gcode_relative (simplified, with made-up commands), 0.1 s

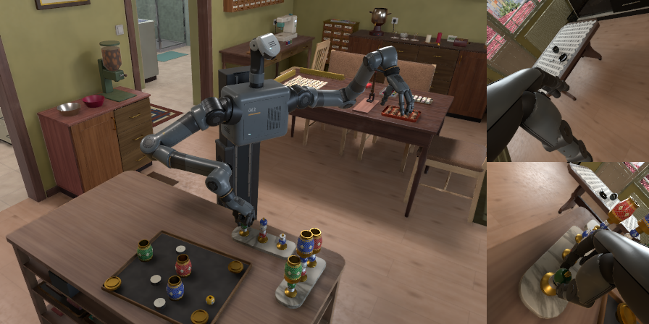R 402 -253 67, 0 1 -100, 73 69 0, 9, tips 16 29 123, 25 65 125, 6 45 64, -13 42 57. L 422 462 445, 0 0 -100, -100 0 0, 96, tips 17 13 122, 29 -106 123, 6 -107 125, -18 -107 121. Camera 1441 -857 1020, -76 43 -49, 49 87 2

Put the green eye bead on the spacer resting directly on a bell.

T1 G91 G1 X0.0 Y0.0 Z0.0 A0.0 B0.0 C0.0 S0.0
T1 M100 (thumb) -1.0 -3.0 2.0
T1 M100 (index) 0.0 2.4 1.1
T1 M100 (ring) 0.0 0.0 1.0
